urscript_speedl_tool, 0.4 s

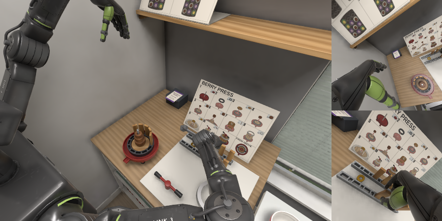R 185 691 450, 0 100 0, 66 0 75, 14, tips 15 26 125, 15 67 125, 6 43 74, -10 40 66, -21 39 59. L -187 211 615, -10 97 -20, -49 -22 -84, 96, tips 15 12 123, 21 -106 124, 4 -106 125, -13 -107 122, -28 -104 102. Base. Camera 1651, -2 69 72, 100 2 0

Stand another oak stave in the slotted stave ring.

speedl(in_tool([0.000, 0.000, 0.000, 0.00, 0.00, 0.00]), a=5) # right
rq_move(249) # right
set_thumb([0.000, 0.022, 0.001]) # right
set_index([0.001, -0.016, 0.001]) # right
set_middle([0.000, 0.000, 0.000]) # right
set_ring([0.000, 0.000, 0.000]) # right
set_little([0.000, 0.000, 0.000]) # right
speedl(in_tool([0.000, 0.000, 0.000, 0.00, 0.00, 0.00]), a=5) # left
rq_move(0) # left
set_thumb([0.000, 0.000, 0.000]) # left
set_index([0.000, 0.000, 0.000]) # left
set_middle([0.000, 0.000, 0.000]) # left
set_ring([0.000, 0.000, 0.000]) # left
set_little([0.000, 0.000, 0.000]) # left
set_base([0.000, 0.000, 0.000])
